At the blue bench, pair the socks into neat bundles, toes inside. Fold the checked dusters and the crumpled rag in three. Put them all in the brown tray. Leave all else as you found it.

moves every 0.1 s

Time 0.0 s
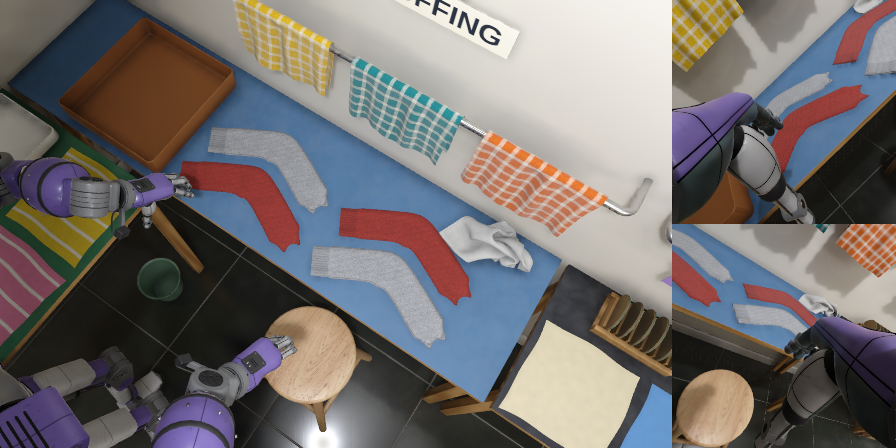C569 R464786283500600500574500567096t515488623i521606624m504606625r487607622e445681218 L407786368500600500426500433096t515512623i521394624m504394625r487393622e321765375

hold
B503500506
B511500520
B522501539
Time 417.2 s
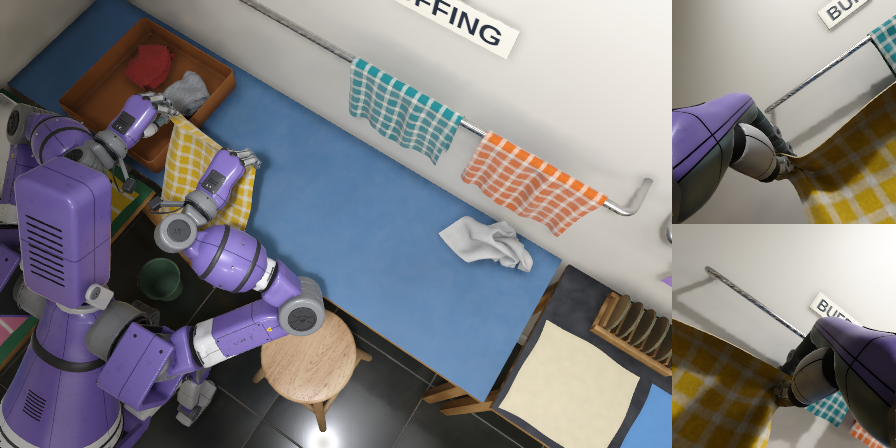C569 R455749380541569559539428557000t514543623i522549625m503547626r488547622e484773308 L414749407541570559461572443000t513457624i522452625m504451627r487453622e333768408

R500501498499500500500
L500500500
hold
hold
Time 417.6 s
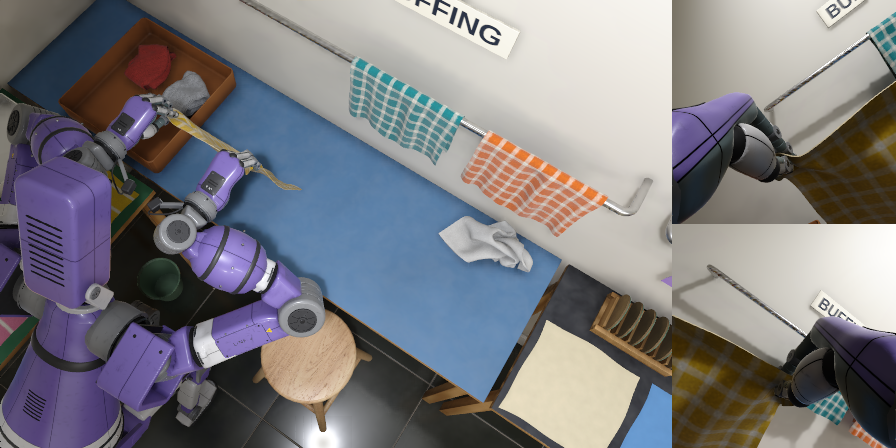C569 R455750379540570558540429558000t514543623i522549625m503547626r488547622e484772308 L414750407540571559460571442000t513457624i522452625m504450627r487453622e333767408

hold
hold
hold
hold
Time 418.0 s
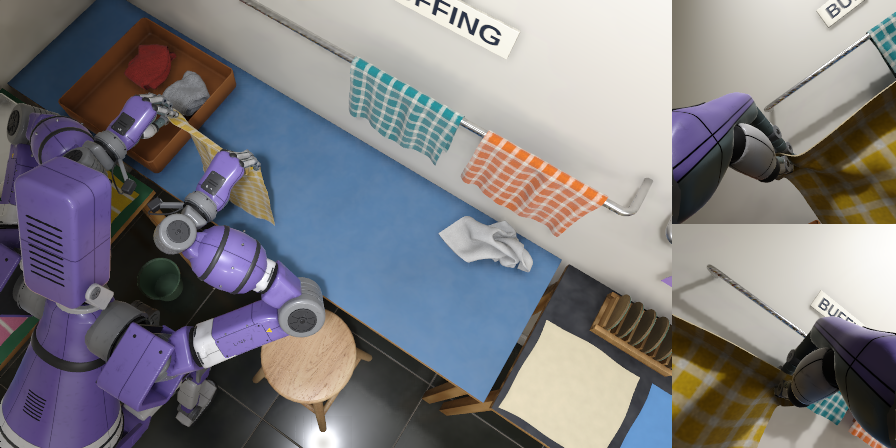C569 R455750379540570558540429558000t514543623i522549625m503547626r488547622e484772308 L414750407540571559460571442000t513457624i522452625m504450627r487453622e333767408

hold
hold
hold
hold
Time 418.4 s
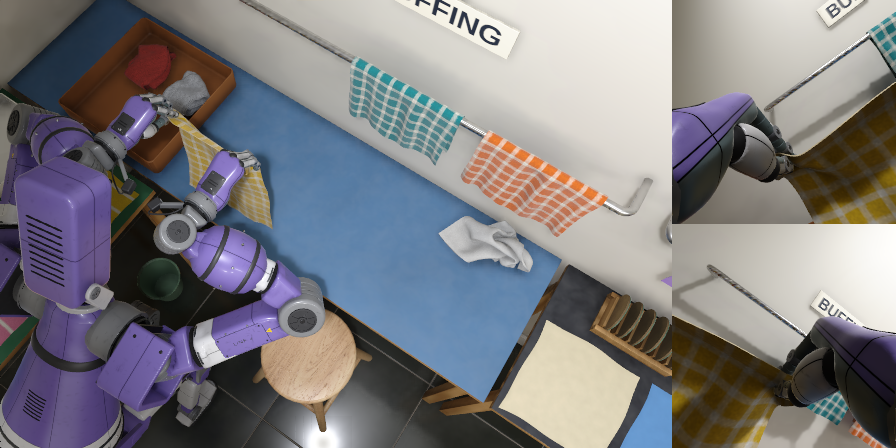C569 R455750379540570558540429558000t514543623i522549625m503547626r488547622e484772308 L414750407540571559460571442000t513457624i522452625m504450627r487453622e333767408

hold
hold
hold
hold
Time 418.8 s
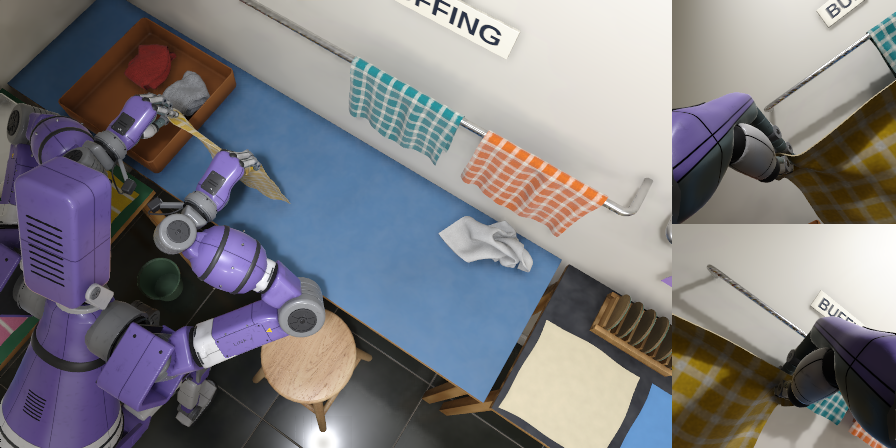C569 R455750379540570558540429558000t514543623i522549625m503547626r488547622e484772308 L414750407540571559460571442000t513457624i522452625m504450627r487453622e333767408

hold
hold
hold
hold
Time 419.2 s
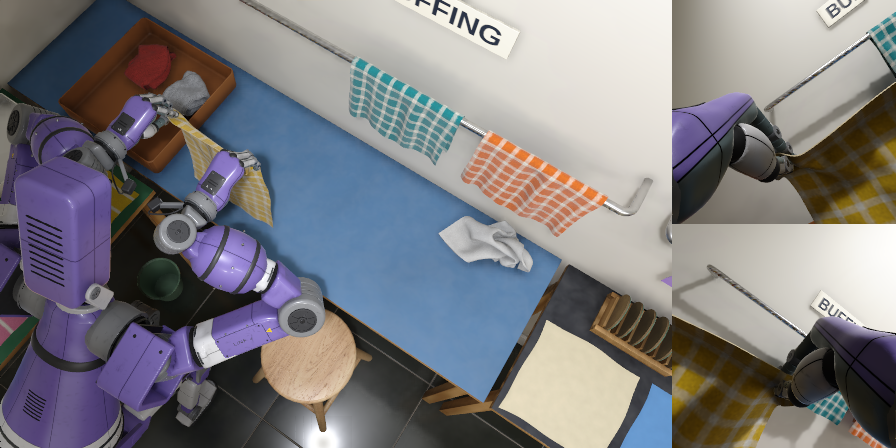C569 R455750379540570558540429558000t514543623i522549625m503547626r488547622e484772308 L414750407540571559460571442000t513457624i522452625m504450627r487453622e333767408

hold
hold
hold
hold
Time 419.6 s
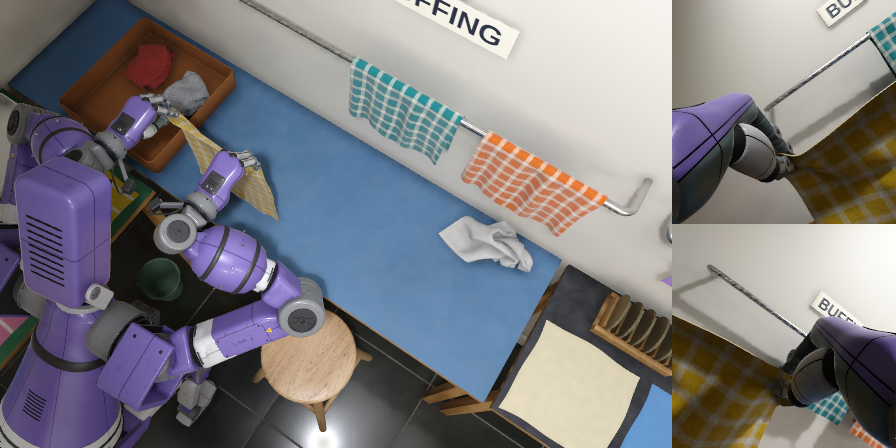C569 R455750379540570558540429558000t514543623i522549625m503547626r488547622e484772308 L414750407540571559460571442000t513457624i522452625m504450627r487453622e333767408

hold
hold
hold
hold
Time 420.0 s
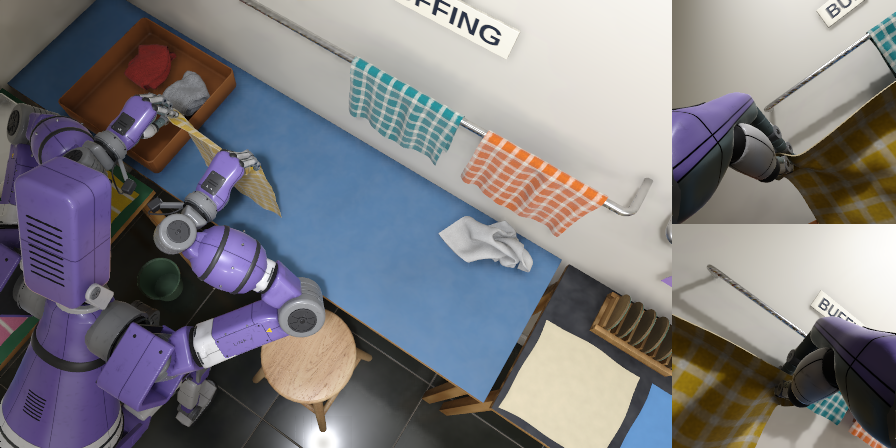C569 R455750379540570558540429558000t514543623i522549625m503547626r488547622e484772308 L414750407540571559460571442000t513457624i522452625m504450627r487453622e333767408

hold
hold
hold
hold
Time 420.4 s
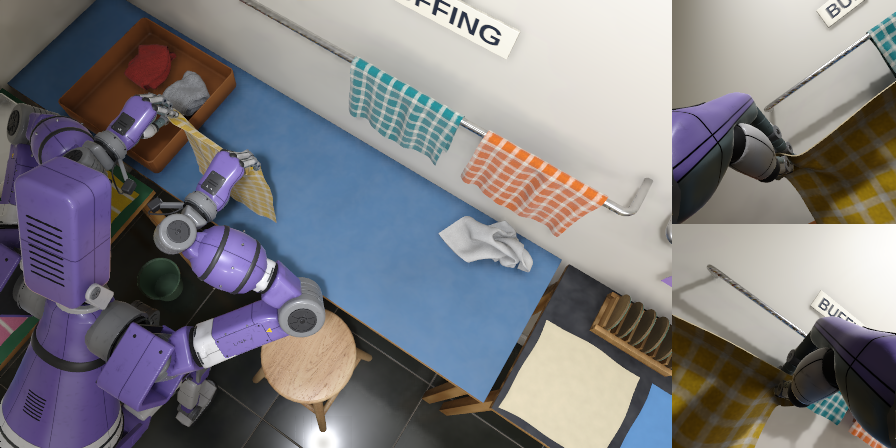C569 R455750379540570558540429558000t514543623i522549625m503547626r488547622e484772308 L414750407540571559460571442000t513457624i522452625m504450627r487453622e333767408

hold
hold
hold
hold
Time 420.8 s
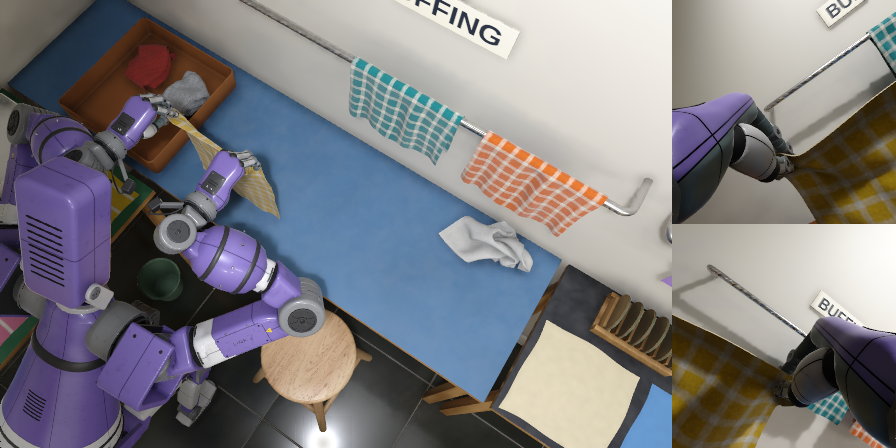C569 R455750379540570558540429558000t514543623i522549625m503547626r488547622e484772308 L414750407540571559460571442000t513457624i522452625m504450627r487453622e333767408

hold
hold
hold
hold
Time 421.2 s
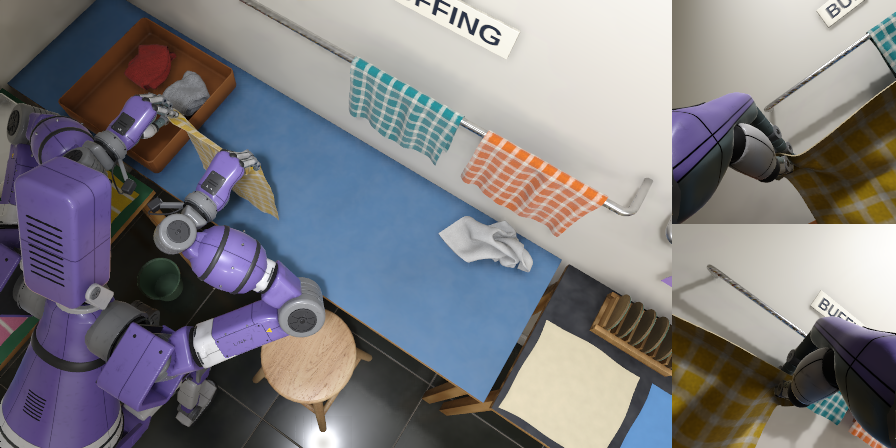C569 R455750379540570558540429558000t514543623i522549625m503547626r488547622e484772308 L414750407540571559460571442000t513457624i522452625m504450627r487453622e333767408

hold
hold
hold
hold
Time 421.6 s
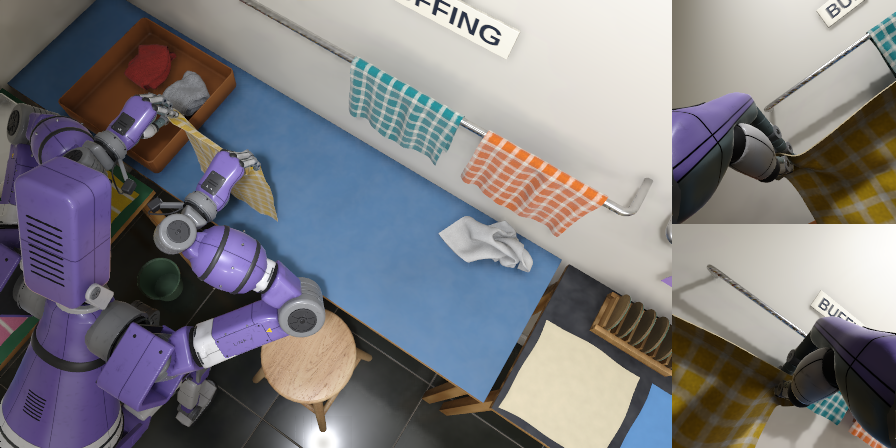C569 R455750379540570558540429558000t514543623i522549625m503547626r488547622e484772308 L414750407540571559460571442000t513457624i522452625m504450627r487453622e333767408

hold
hold
hold
hold
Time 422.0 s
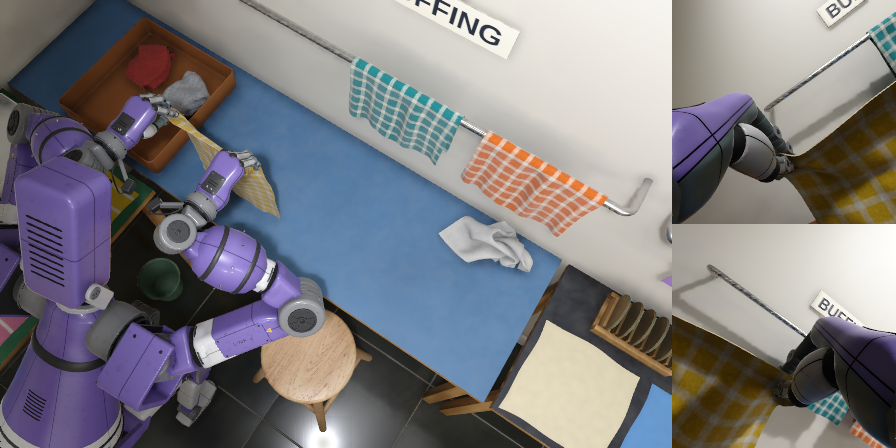C569 R455750379540570558540429558000t514543623i522549625m503547626r488547622e484772308 L414750407540571559460571442000t513457624i522452625m504450627r487453622e333767408

hold
hold
hold
hold
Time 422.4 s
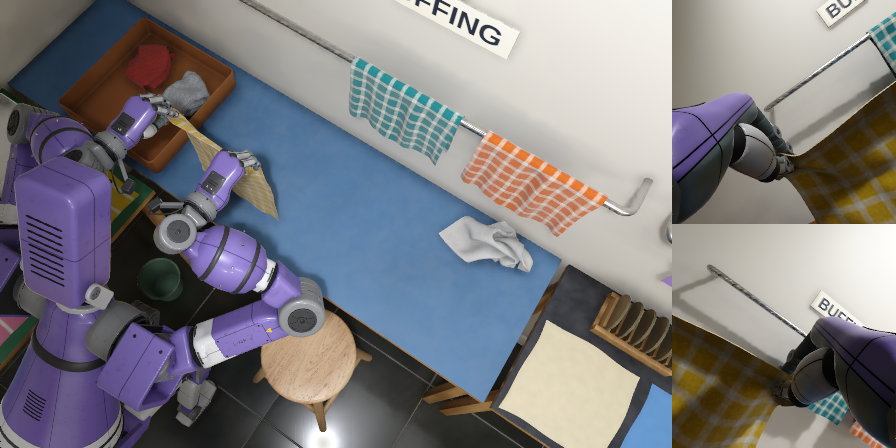C569 R455750379540570558540429558000t514543623i522549625m503547626r488547622e484772308 L414750407540571559460571442000t513457624i522452625m504450627r487453622e333767408

hold
hold
hold
R500505500499500501500e501500497 L500505500499500500500
R500511500e502500493 L500511500498500501500
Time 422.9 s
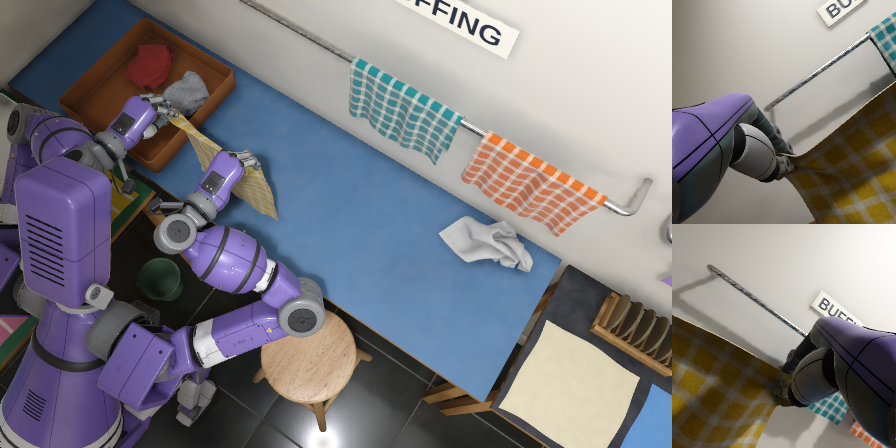C569 R455751379540571558540429559000t514543623i522549625m503547626r488547622e484772307 L414750407540571558460571442000t513457624i522452625m504450627r487453622e333768408

R500517501498500502500e503500490 L501518501
R501520502498500502500e504503492 L502521503498501502500
R505518507497500503500 L505519508497501502500
R508514512497500502500 L508513513496500502500
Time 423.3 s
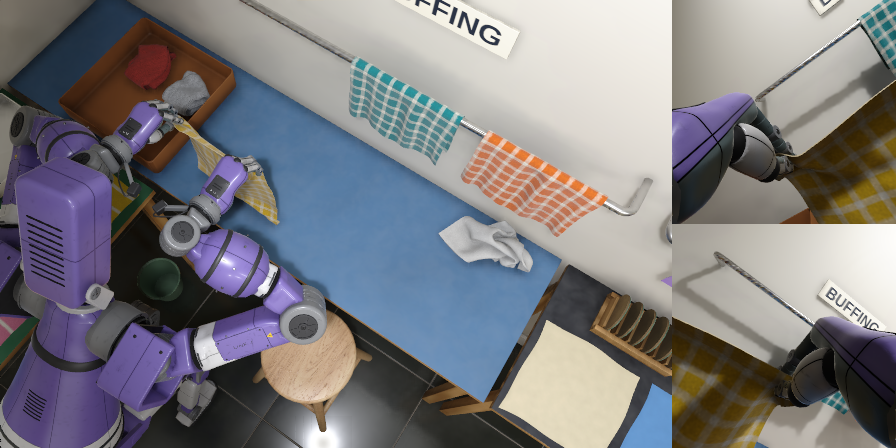C569 R455758380538574556542432561000t514543623i522549625m503547626r488547622e485774304 L415758408539574556458568440000t513457624i522452625m504450627r487453622e332772409

R512510517497500502500 L511510517497500502500
R514509519497500502500 L513509519497500502500
R513510519497500502500 L513510519
R512512518 L513512518498500501500
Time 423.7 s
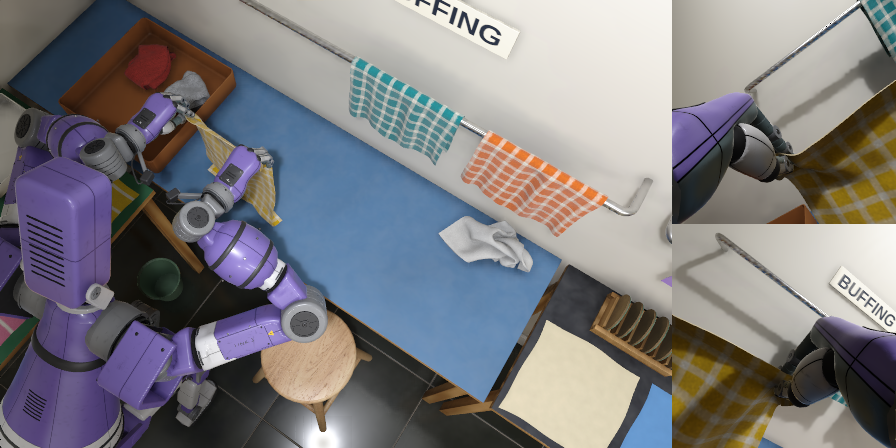C569 R460762387536577553544436563000t514543623i522549625m503547626r488547622e485777306 L420762415536577553457564437000t513457624i522452625m504450627r487453622e334776409

R511513516499500501500 L511514516498500501500
R511514516499500501500 L511514516e499507501
R510515515499500501500 L510515515499500501500
R510516515498500501500 L510515514499500501500
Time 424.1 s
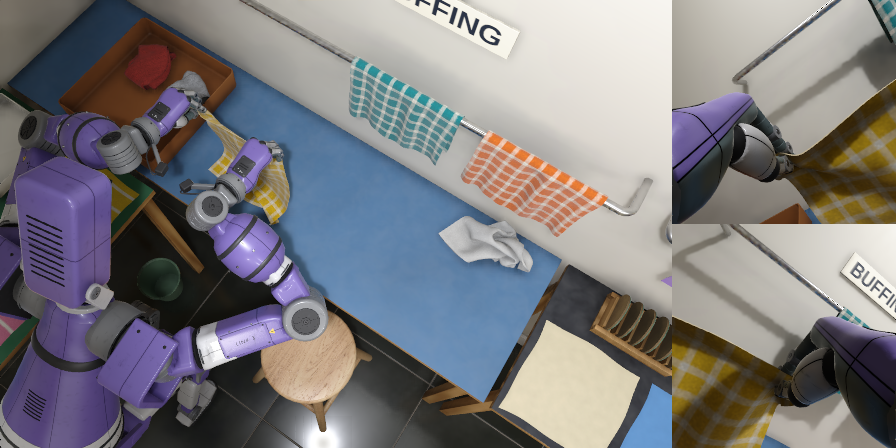C569 R465768394535579551545438565000t514543623i522549625m503547626r488547622e486781306 L424768422535579551455562435000t513457624i522452625m504450627r487453622e334779410

R510516514 L510516514498500501500
R510517515499500501500 L510516515
R510517515499500501500 L510516515499500501500
R510516515498500501500 L510517515498500501500
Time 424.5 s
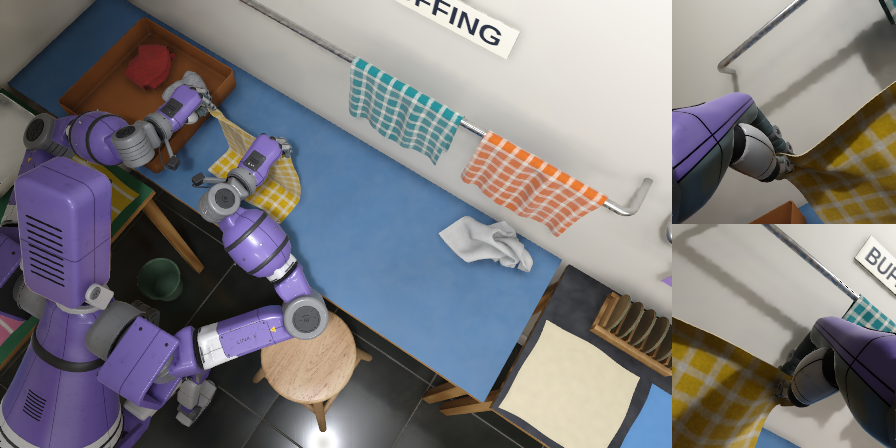C569 R469775400534580549546440566000t514543623i522549625m503548626r488547622e485785308 L428775428534580549455560434000t513457624i522452625m504450627r487453622e335783410

R510515514498500501500 L510516515498500501500
R510516514498500502500 L510517514498500501500
R510517514 L510516514499500501500
R510517514499500501500 L509516514498500501500e502505500
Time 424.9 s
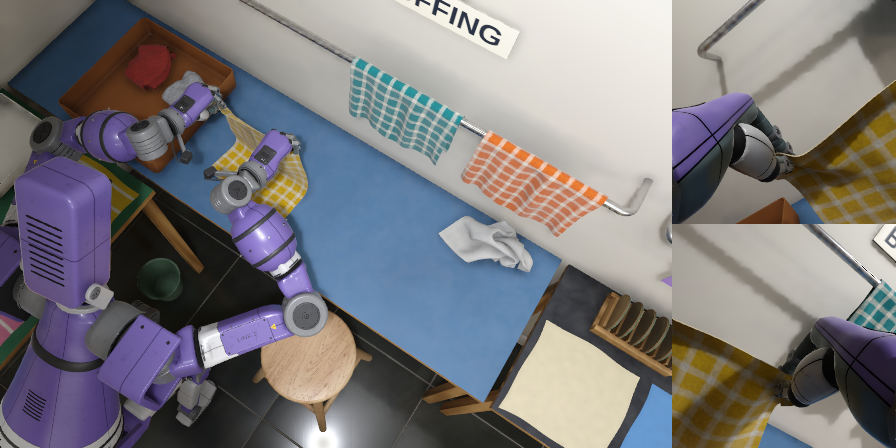C569 R473782406532582547547443568000t514543623i522549625m503548626r488547622e485788309 L433782433532582547453557432000t513457624i522452625m504450627r487453622e337787410

R509517514498500501500 L509516514498500501500
R509516514498500501500 L509516514498500501500
R509517514498500501500 L509517514
R510517513498500501500 L509517514499500501500
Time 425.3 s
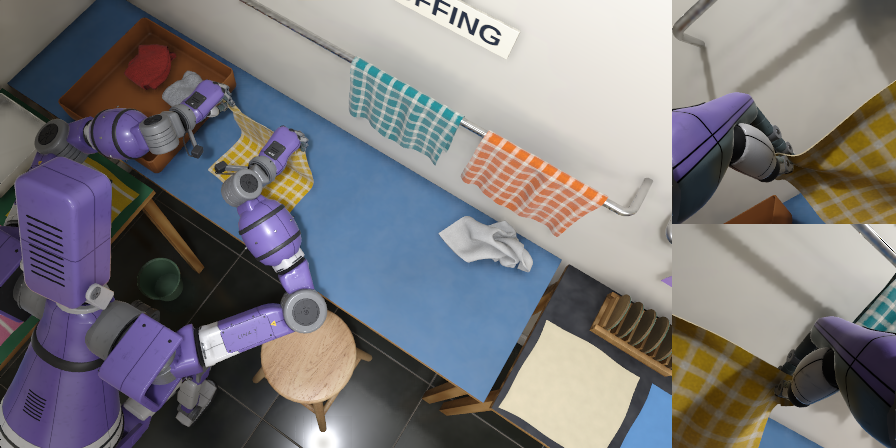C569 R476788411531584545548445569000t514543623i522549625m503548626r488547622e484791311 L436788439531584545453554431000t513457624i522452625m504450627r487453622e339789410

R509517513499500501500 L509517513498500501500
R509517513499500501500 L509517513498500501500
R510517514499500501500 L509517514499500501500
R509516514499500501500 L509517514499500501500
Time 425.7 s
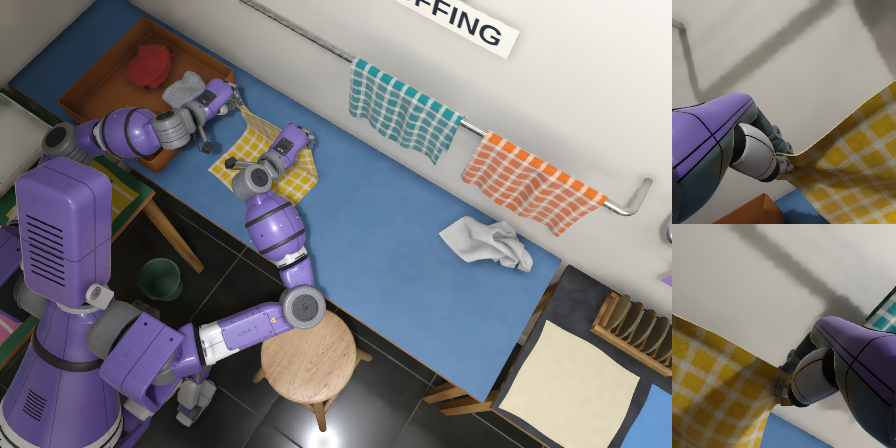C569 R481796417530585543549448570000t514543623i522549625m503548626r488547622e483794313 L440796445530586543451552430000t513457624i522452625m504450627r487453622e342792409

R509517514499500501500 L510518514
R509517513499500501500 L509517514499500500500e507503498
R510517513498500501500 L509517513499500501500
R509518513 L509517513498500501500
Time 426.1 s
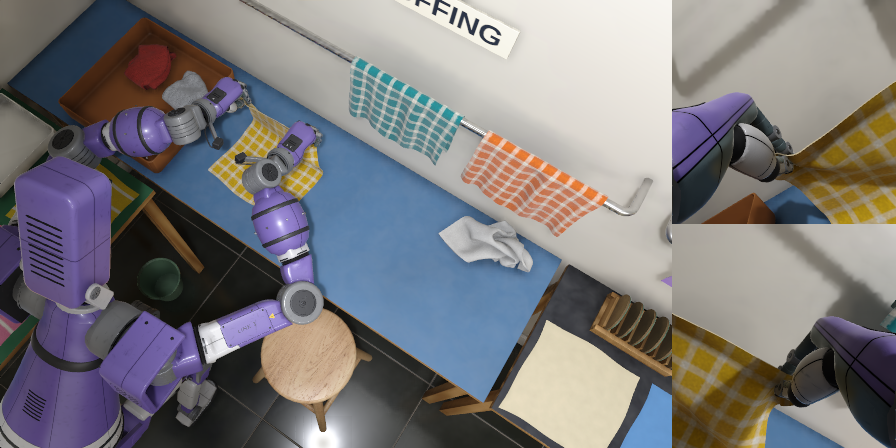C569 R484802422528587541549450571000t514543623i522549625m503548626r488547622e482797316 L443802450529586541451550429000t513457624i522452625m504450627r487453622e345794408

R509518513499500501500 L509518513
R509517513499500501500e497503506 L509517514499500500500
R508516512499500501500 L508516512499500501500
R507514511499500501500 L507514511
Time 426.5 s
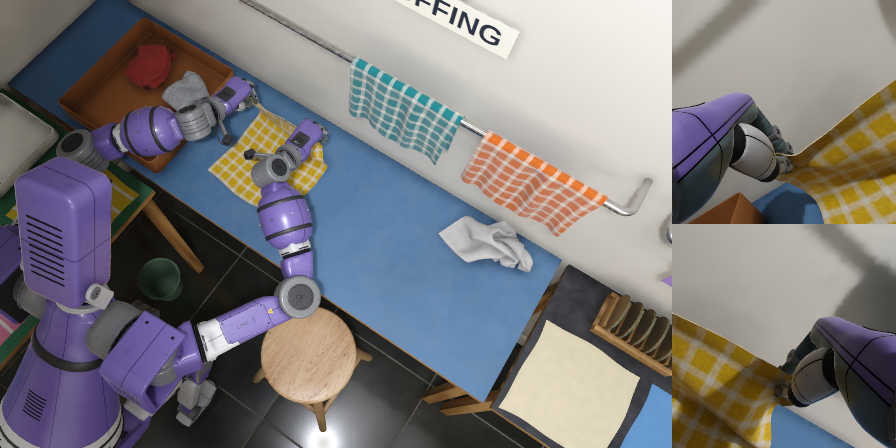C569 R488809427527588539550452572000t514543623i522549625m503548626r488547622e480798319 L447809455528588539450548428000t513457624i522452625m504450627r487453622e349796407

R506511509 L506511508
R504508507 L504509507499500500500
R502505503500500500500 L502505504
L501502501500500500500
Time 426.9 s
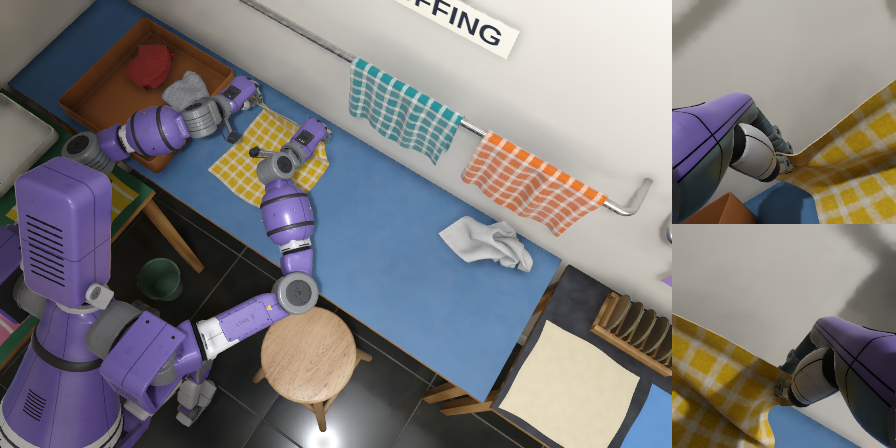C569 R490814431526588539550453573000t514543623i522549625m503548626r488547622e479800321 L449814458527589538450546427000t513457624i522452625m504450627r487453622e351797406

hold
hold
hold
R502500497 L500499498
R504500493 L501499496
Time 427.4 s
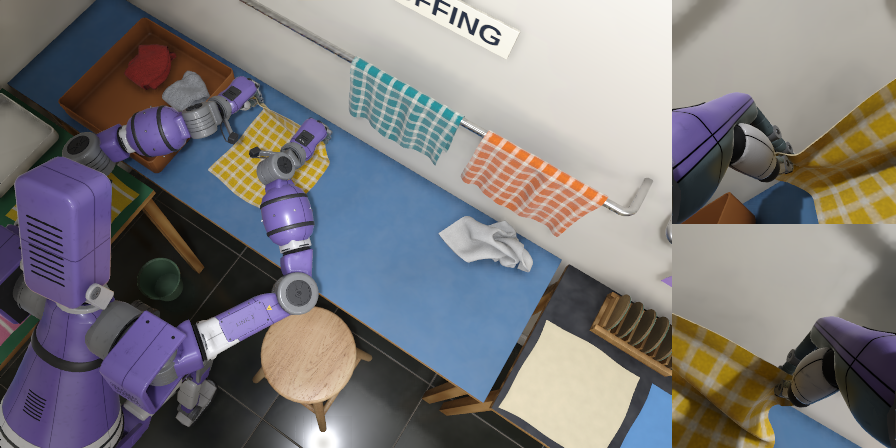C569 R490814430526588539550453573000t514543623i522549625m503548626r488547622e479800321 L450814458527588538450547427000t513457624i522452625m504450627r487453622e351797406

R505500489500501500500 L502499495500501500500
R504500487 L502500494
R502501487500502499500 L499501493501501500500
R500503488 L497504492
